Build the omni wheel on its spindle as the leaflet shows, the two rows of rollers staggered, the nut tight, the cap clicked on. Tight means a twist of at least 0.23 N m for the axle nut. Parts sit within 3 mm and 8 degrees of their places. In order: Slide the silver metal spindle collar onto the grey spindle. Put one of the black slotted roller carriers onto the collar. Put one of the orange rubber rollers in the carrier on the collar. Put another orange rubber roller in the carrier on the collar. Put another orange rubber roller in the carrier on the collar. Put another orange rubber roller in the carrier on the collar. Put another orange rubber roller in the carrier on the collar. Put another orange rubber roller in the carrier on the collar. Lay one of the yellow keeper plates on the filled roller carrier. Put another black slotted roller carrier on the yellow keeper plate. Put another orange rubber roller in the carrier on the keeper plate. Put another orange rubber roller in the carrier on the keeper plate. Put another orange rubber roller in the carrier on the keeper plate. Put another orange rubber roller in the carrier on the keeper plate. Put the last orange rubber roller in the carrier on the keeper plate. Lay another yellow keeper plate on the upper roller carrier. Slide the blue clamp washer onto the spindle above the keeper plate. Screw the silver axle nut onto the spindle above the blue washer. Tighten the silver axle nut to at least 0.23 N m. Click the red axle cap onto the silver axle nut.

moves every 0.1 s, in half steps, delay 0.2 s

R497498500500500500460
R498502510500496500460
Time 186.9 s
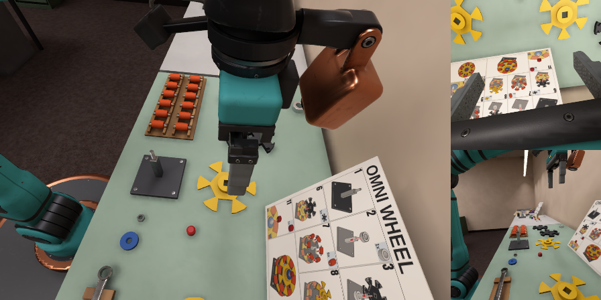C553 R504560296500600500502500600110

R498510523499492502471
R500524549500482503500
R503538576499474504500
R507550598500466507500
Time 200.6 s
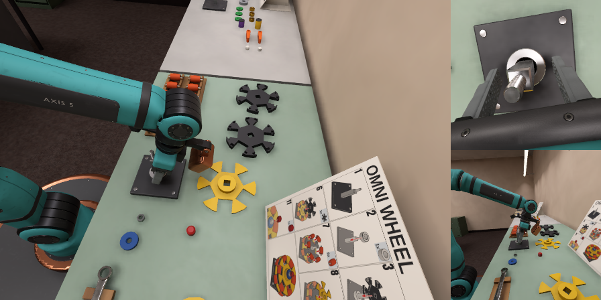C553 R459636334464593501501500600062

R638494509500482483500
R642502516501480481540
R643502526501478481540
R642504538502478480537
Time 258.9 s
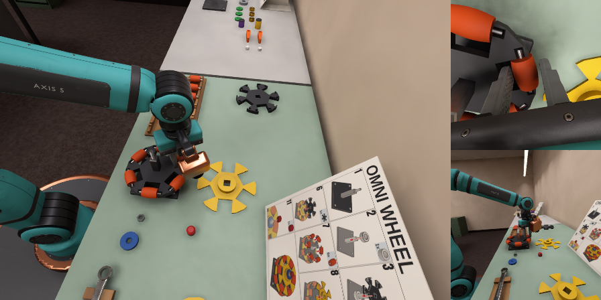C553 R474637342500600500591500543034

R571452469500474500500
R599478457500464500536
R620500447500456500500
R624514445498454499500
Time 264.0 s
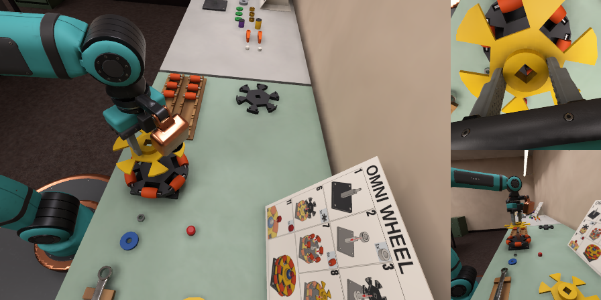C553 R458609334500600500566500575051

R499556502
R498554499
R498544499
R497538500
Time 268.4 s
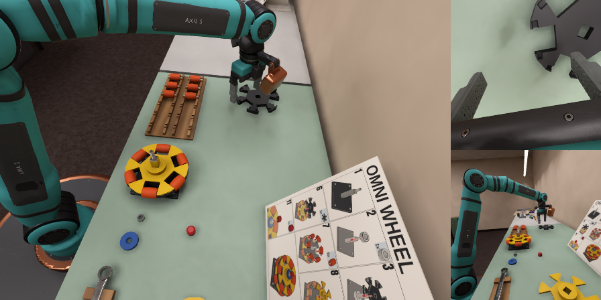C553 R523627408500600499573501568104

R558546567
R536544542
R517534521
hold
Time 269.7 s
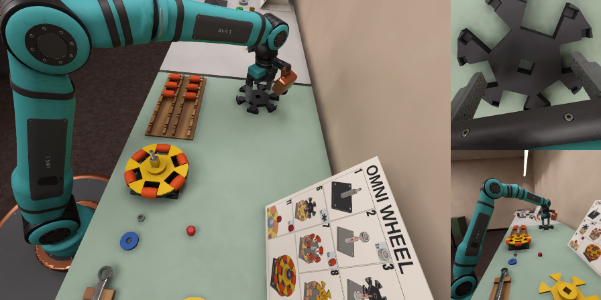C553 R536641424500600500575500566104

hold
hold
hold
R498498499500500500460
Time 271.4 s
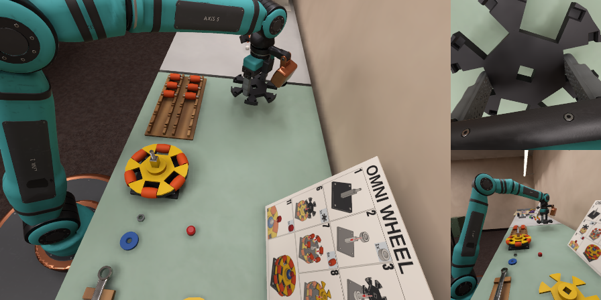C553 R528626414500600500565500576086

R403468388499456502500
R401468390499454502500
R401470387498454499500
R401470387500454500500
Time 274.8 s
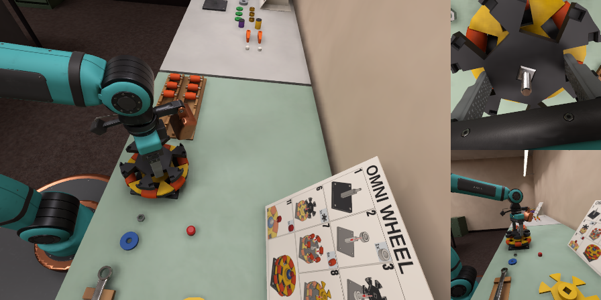C553 R458626334499600500457500590086

R498502499
hold
hold
R498498499498500499514
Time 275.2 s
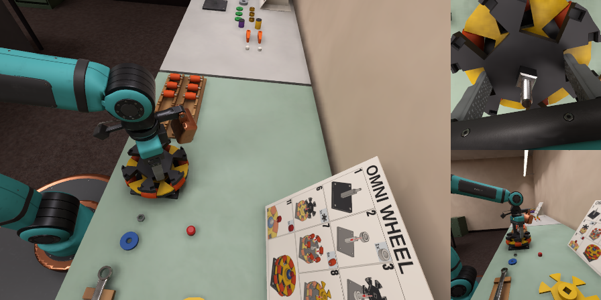C553 R458629334499600500457500590086

R498498499498500499512
hold
hold
R497490500
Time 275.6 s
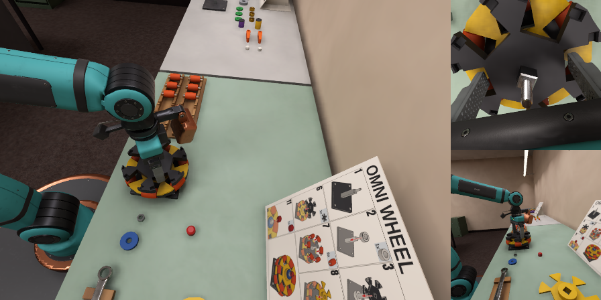C553 R458629334500600500457500590098

R497472500
R500446507
R503416517501502498500
R506410543500508500500
R513424580500514500500
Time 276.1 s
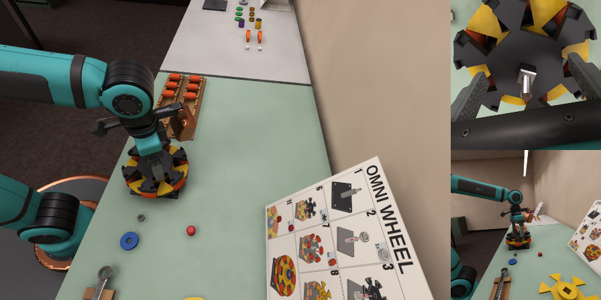C553 R458626334500600500457500590098

R517458612502520501500
R522494633502524501500
R524520641502526501500
R524534644500526500500
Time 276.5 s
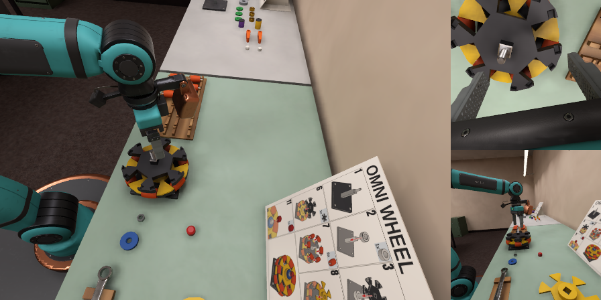C553 R460613344500600499463501593098

R523540645501526498460
R521540644503526500460
R521542644503526500460
R521542644503526500471
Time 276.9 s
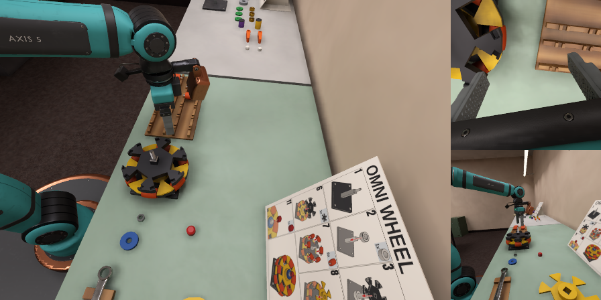C553 R464617367500600499477501597093

R523542645502526501500
R523542645502526501500
R522542640502526501500
R520538629503524500500
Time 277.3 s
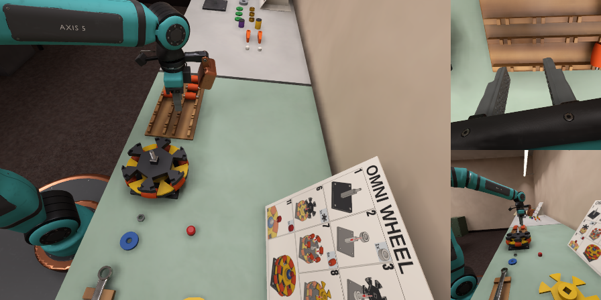C553 R468624390500600499491501600042

R516532609501520498500
R512524581501516498500
R508514552
R503506527503506500500
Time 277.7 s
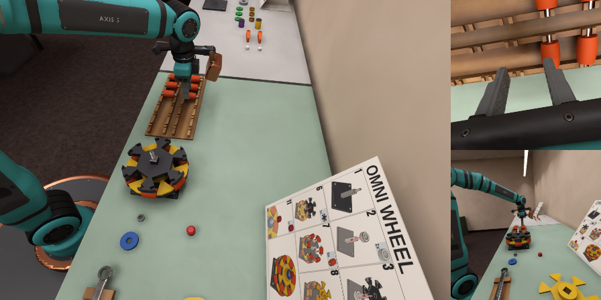C553 R472630411500600499504501600042

hold
hold
hold
hold
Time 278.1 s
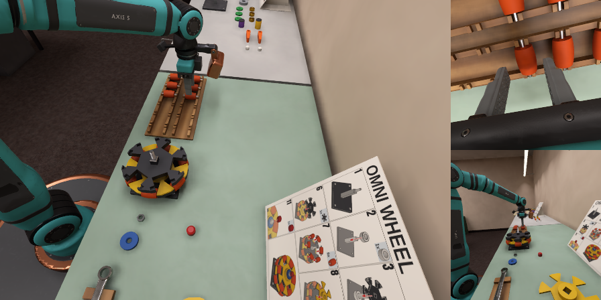C553 R473632418500600500509500600042

R498508499
R500520497
R500534497
R500542497
R498538499
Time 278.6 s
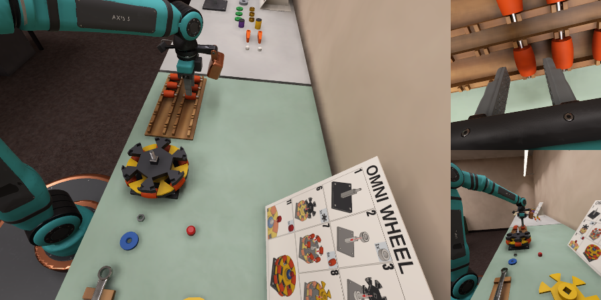C553 R473634418500600500509500600042

R498530499
R498518499
hold
hold
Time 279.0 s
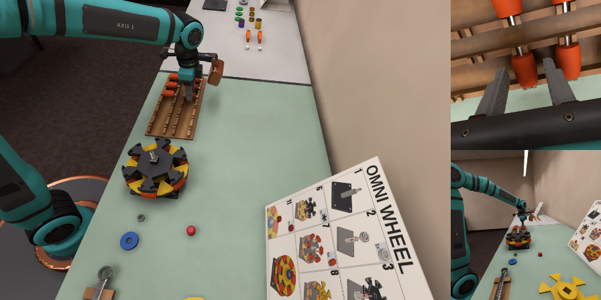C553 R473640418500600500509500600042

hold
R498496499500500500460
R498496499500500500460
R498496499500500500460
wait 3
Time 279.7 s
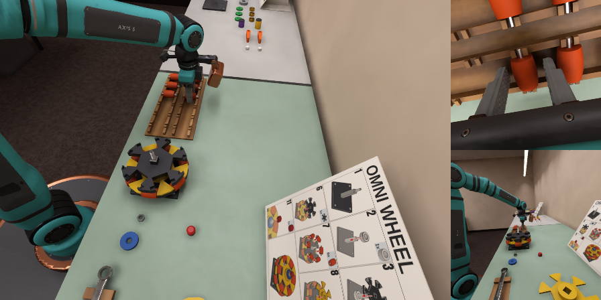C553 R473641418500600500509500600042

R497498498500500500469
hold
R498490499
R498474499
R495452489500498500500
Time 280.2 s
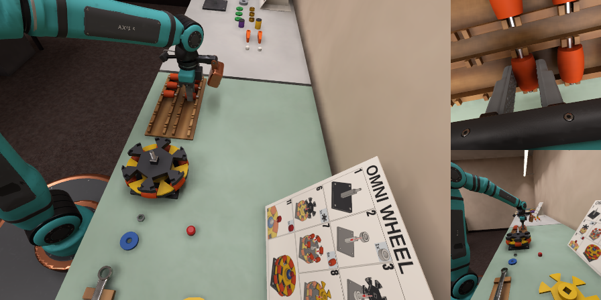C553 R473641418500600500509500600026

R490430476500494500500
R481428447500488500500
R472438414500482500500
R461456388500476500500
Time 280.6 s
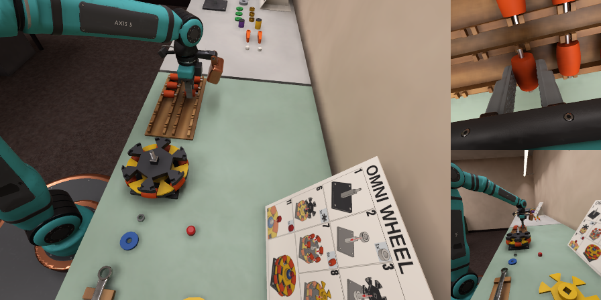C553 R472636417500600500508500600026

R456468374500472500500
R455476369500470500500
R455478369498470499500
R455480369498470499500
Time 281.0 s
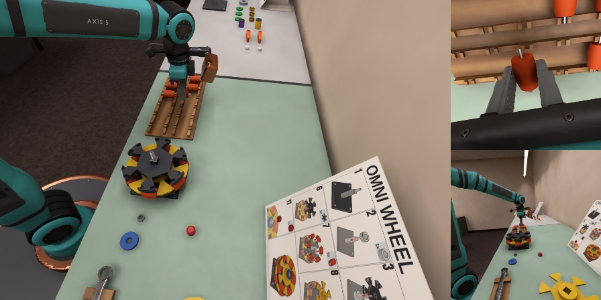C553 R468628401500600501496499600026

R454480367498470499500
R454480367500470500500
R454478367499470502500
R456478374498472499500
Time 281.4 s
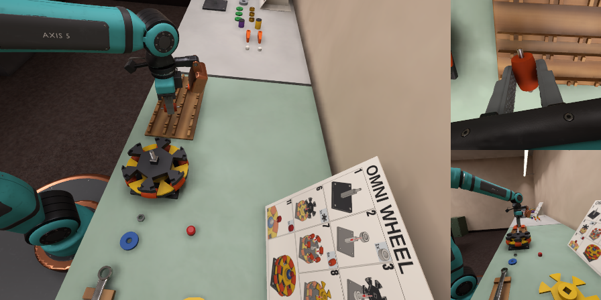C553 R461625381500600501479499598026

R459482384498474499500
R467484404498478499500
R474488428497484500500
R483492454497490500500
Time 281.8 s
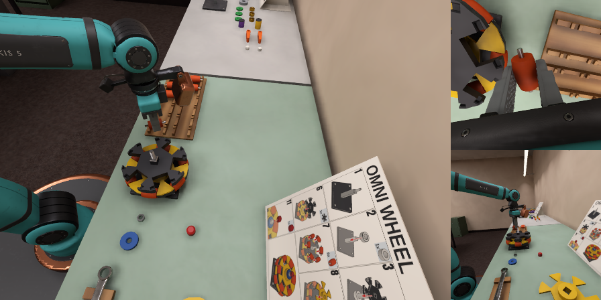C553 R454622360500600501464499593026

hold
hold
hold
hold
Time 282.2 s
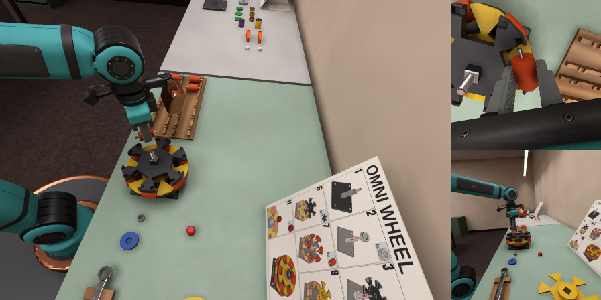C553 R450620351500600500457500590026

hold
R498508499
R498518499
R500526500
R500526500
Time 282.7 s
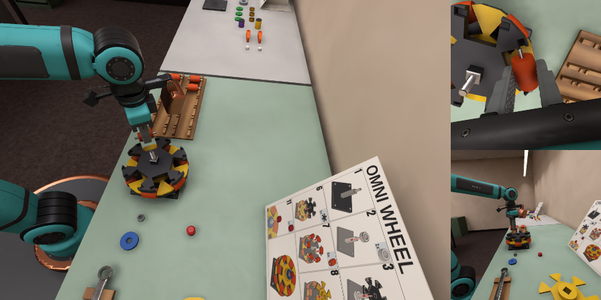C553 R450621351500600500457500590026

R499526502
R497524500
R497522500
R498518499
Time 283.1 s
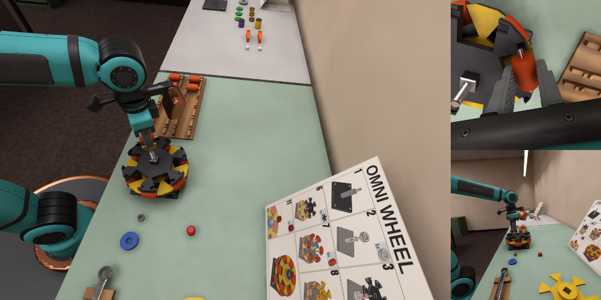C553 R450626351500600500457500590026

R498512499
hold
hold
hold
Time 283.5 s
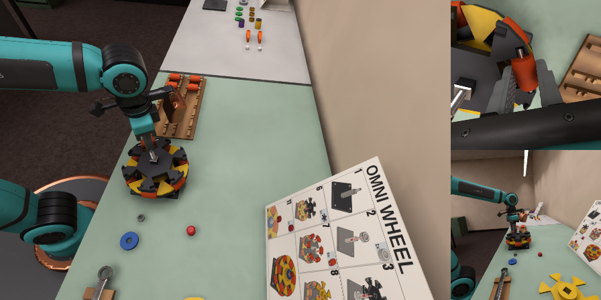C553 R450629351500600500457500590026

R498500499500500500515
R498498499500500500508
R498496499
R500482497
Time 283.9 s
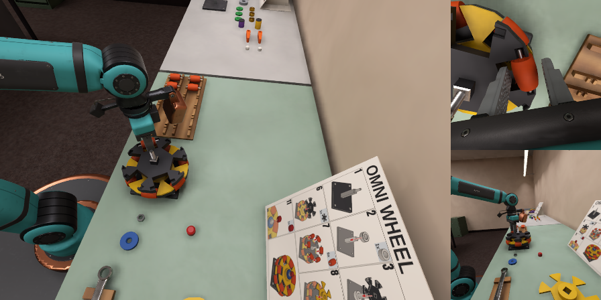C553 R450629351500600500457500590040

R498466503
R497446518500504500500
R498438538500508500500
R501456572500516500500
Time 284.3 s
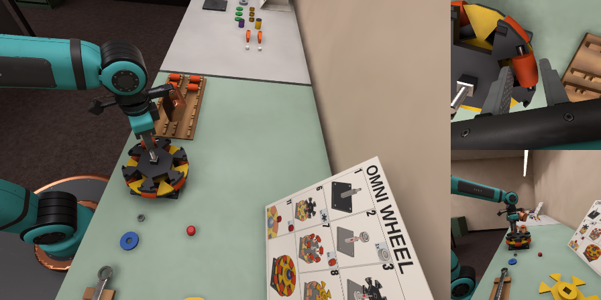C553 R450626351500600500457500590034

R503482604500522500508
R504506627500528500500
R503516636500530500500
R502520640502530501500
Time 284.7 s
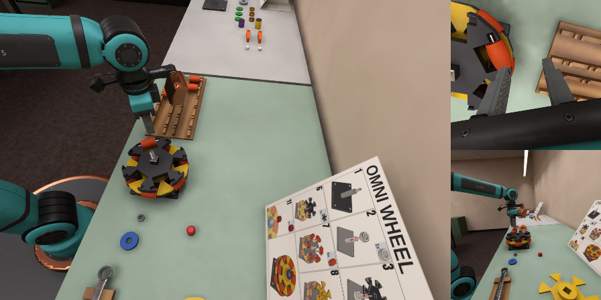C553 R451620362500600500465500594042

R502520640503530500500
R502522640503532500500
R502522640503532500500
R502522640502532501500
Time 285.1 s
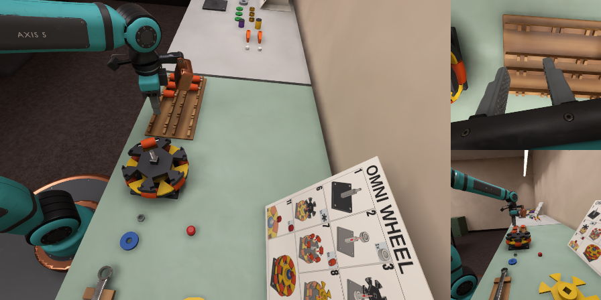C553 R452623384500600499482501598042

R501522638502530501500
R502522626500528500500
R502526609501524498500
R501528576503518500500
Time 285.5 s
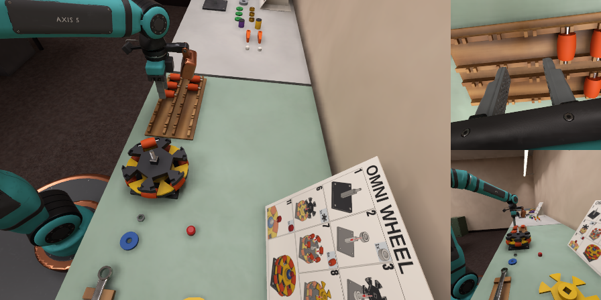C553 R453627406500600499499501600042

R500530546
R499520519
hold
hold
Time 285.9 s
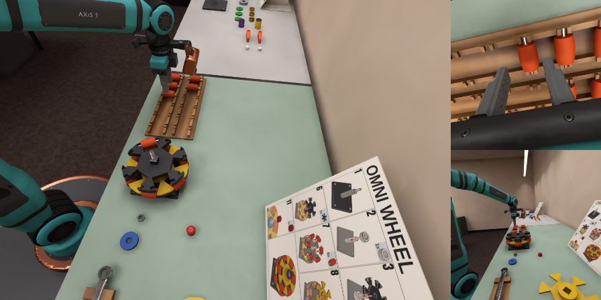C553 R453631419500600500508500600042

hold
hold
R498510499
R498520499
R498534499
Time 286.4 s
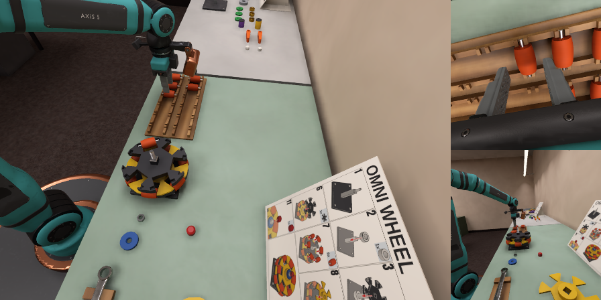C553 R453632419500600500509500600042

R498540499
R498538499
R498530499500502500500
R498516499
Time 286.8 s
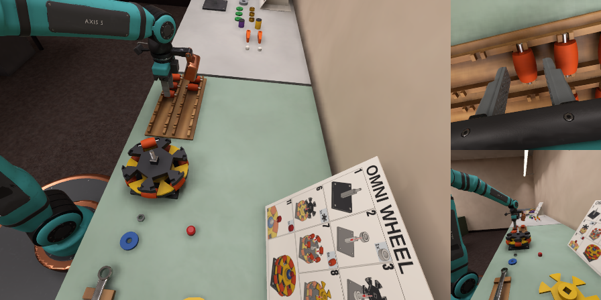C553 R453638419500600500509500600042

R497508498
hold
hold
hold
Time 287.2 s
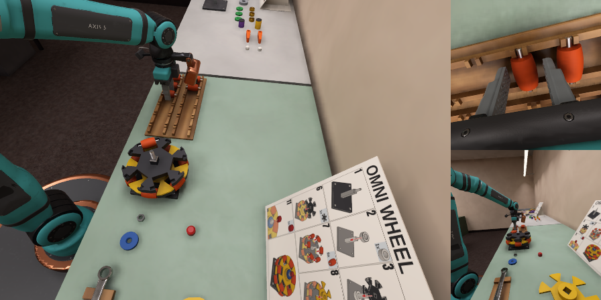C553 R453641419500600500509500600042

R498498499500500500460
R498496499500500500460
R498496499500500500465
hold
R498488499
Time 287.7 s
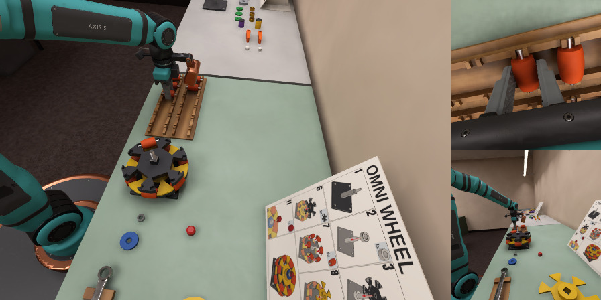C553 R453642419500600500509500600026

R498474499
R499450492500502500500
R497424481500508500500
R493414461500520500500
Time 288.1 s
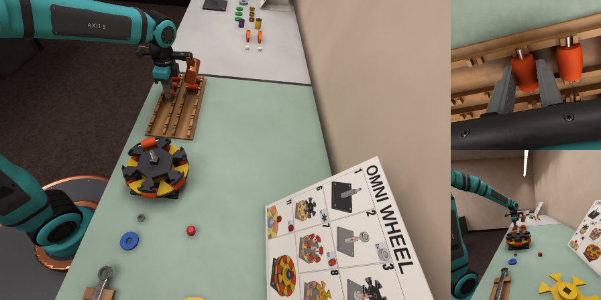C553 R453640419500600500509500600026

R488422438500532500500
R485444421500542500500
R486464412498546499500
R485478409498548499500
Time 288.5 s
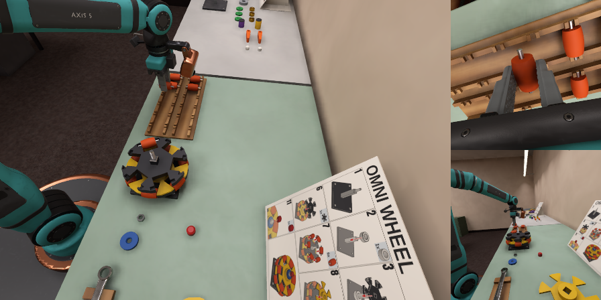C553 R452628413500600500521500598026

R485484406498548499500
R485486406500548500500
R483486405500550500500
R484486408500550500500
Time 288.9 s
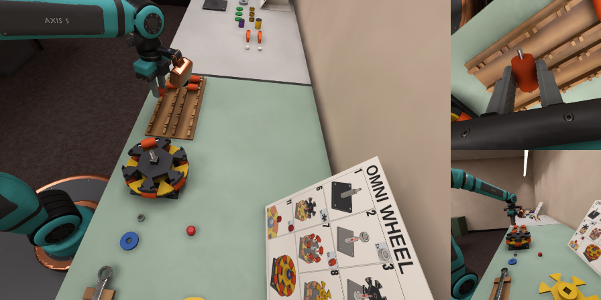C553 R450624399500600500546500589026

R484488408498550499500
R484488408498548499500
R484488408497548500500
R484488408499548502500
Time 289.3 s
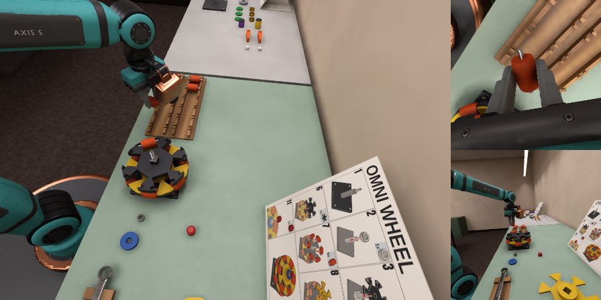C553 R448622384500600501569499573026

R484486408500548500500
R484488408498548499500
R484486408498548499500
R487486408497550500500
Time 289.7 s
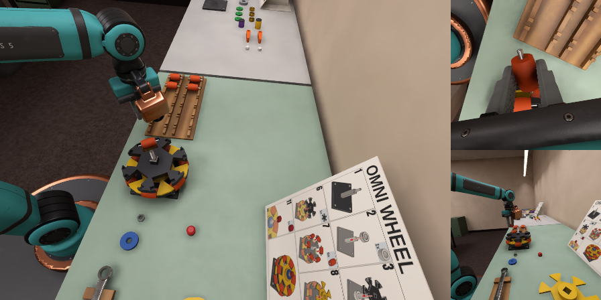C553 R445621369500600501586500552026

R487488408497550500500
R484488408497550500500
R484488408498548499500
R484488411498546499500
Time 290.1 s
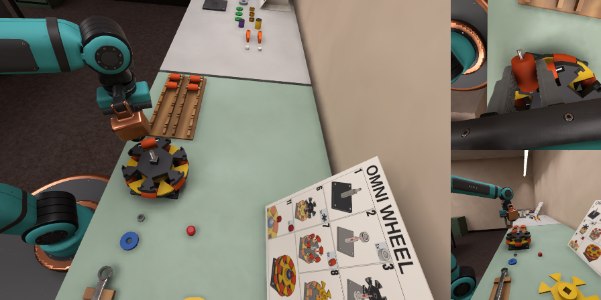C553 R443619354500600501596500526026

R485492416498544499500
R488502430499538502500
R492514453499526502500
R497520473
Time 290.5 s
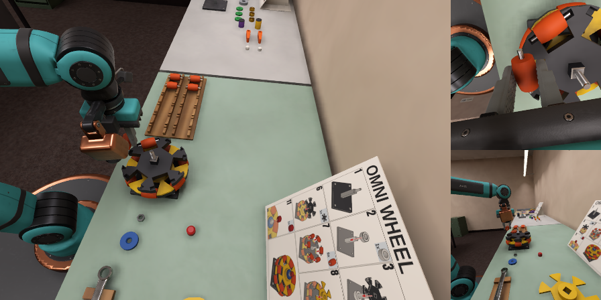C553 R441617340500600501600500501026

R498514489498506499500
hold
hold
hold
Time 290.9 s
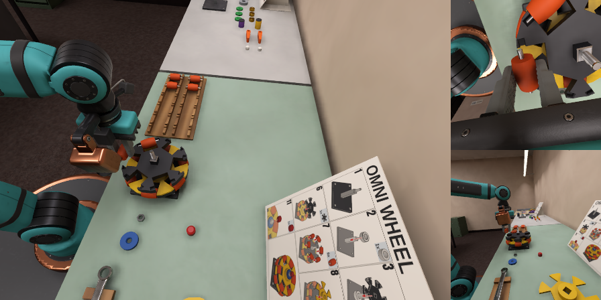C553 R440620336500600500600500492026

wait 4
R500500500
hold
hold
R499510502
R499520502500502500500
R499528502
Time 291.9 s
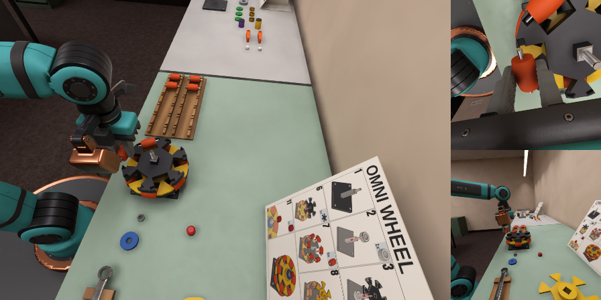C553 R440620336500600500600500492026

R502528501
R500526500
R500524500
R500522500
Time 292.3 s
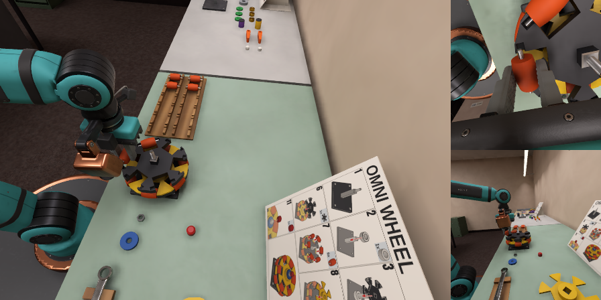C553 R440625336500600500600500491026

R500520500
hold
R497506500
hold
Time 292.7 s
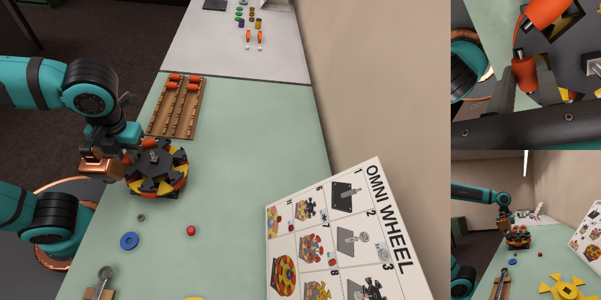C553 R440629336500600500600500491026

hold
hold
hold
R500500500500500500515
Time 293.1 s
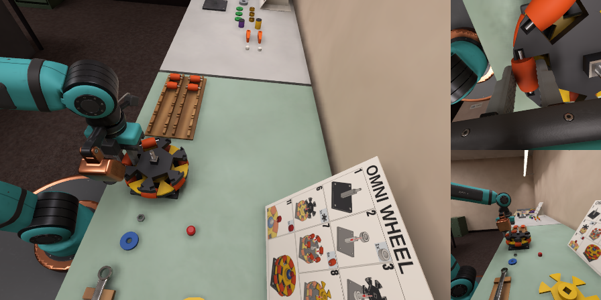C553 R440629336500600500600500491026

R500500500500500500508
hold
hold
R498490499
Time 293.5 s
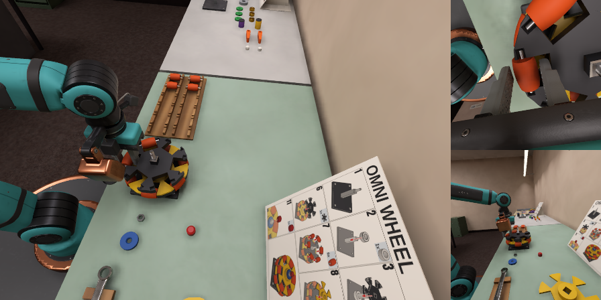C553 R440629336500600500600500491034

R497474500
R501454508500496500500
R507436522500490500500
R515440545500478500500
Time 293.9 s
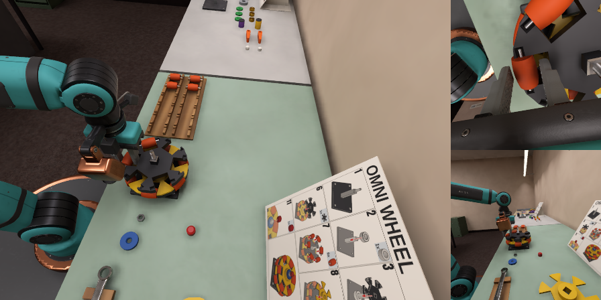C553 R440627336500600500600500491034

R524464570500466500500
R532488591500458500508
R535504600500454500500
R535508603502452501500
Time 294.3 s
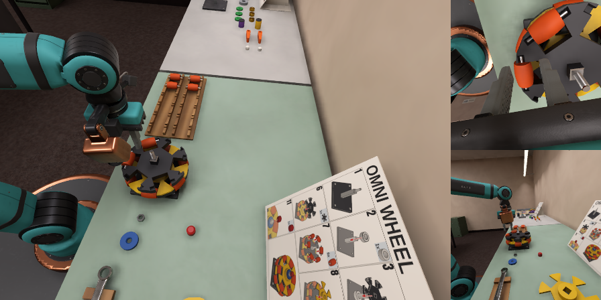C553 R443619343500600500600500504038

R536510606502450501500
R536510606503450500500
R535512607503450500500
R536512606503450500500
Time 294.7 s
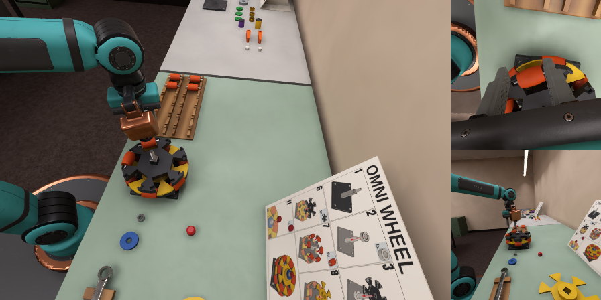C553 R449621360500600499595501530042

R534512605500450500500
R536512606501450498500
R534510605501450498500
R534510605503450500500
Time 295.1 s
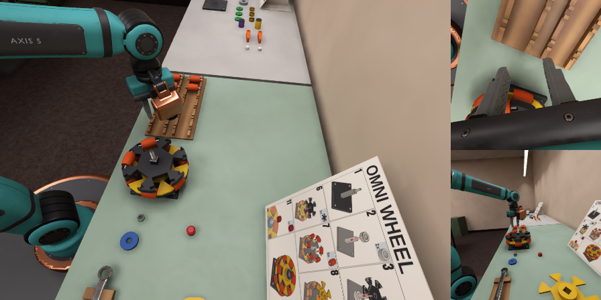C553 R455623376500600499584501555042

R534510605502450501500
R536510606502450501500
R537512604502450501500
R535512603503450500500
